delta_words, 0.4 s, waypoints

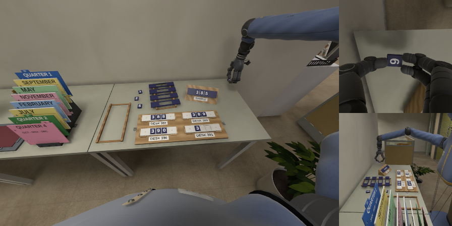R 489 533 794, 0 100 1, -1 1 -100, 29, tips 0 -28 159, 15 23 160, -15 23 160. Base. Head 1 50. Camera 605, 0 77 64, 100 0 0

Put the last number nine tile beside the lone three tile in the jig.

R left 81 up 31 near 120 ccw 1 close 15t500506497i500496499m500496498 B500500500
